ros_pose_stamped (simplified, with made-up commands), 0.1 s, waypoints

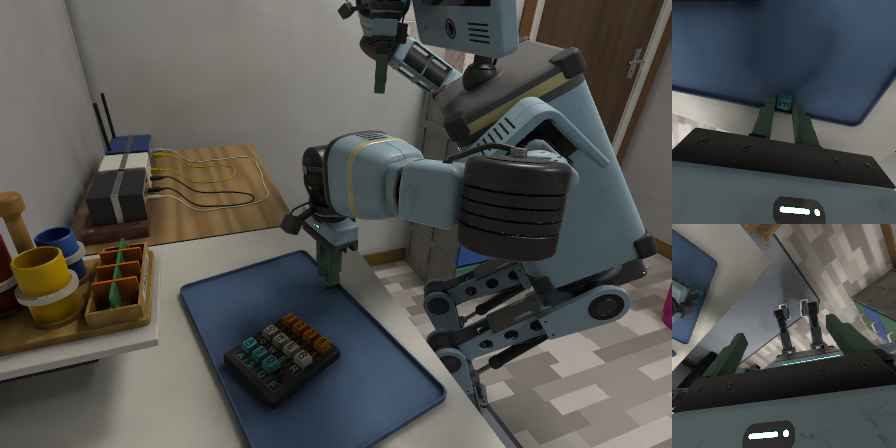R 364 36 325, 0 0 -100, 0 -100 0, 110. L 426 339 34, 0 1 -100, 64 -77 -1, 25. Base. Camera 341 932 467, 11 -87 -48, -99 -14 2
right_pose: {position: {x: 0.3636, y: 0.0364, z: 0.3254}, orientation: {x: 1.000, y: 0.000, z: 0.000, w: 0.000}}
right_gripper: {position: 0.1100}
left_pose: {position: {x: 0.4259, y: 0.3388, z: 0.0341}, orientation: {x: -0.940, y: -0.342, z: -0.001, w: 0.006}}
left_gripper: {position: 0.0254}
base: {forward: 0.0000, left: 0.0000, turn_left: 0.000}

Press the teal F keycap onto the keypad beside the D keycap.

left_pose: {position: {x: 0.4257, y: 0.3390, z: 0.0198}, orientation: {x: -0.940, y: -0.340, z: -0.001, w: 0.005}}
base: {forward: -0.0003, left: 0.0001, turn_left: 0.000}
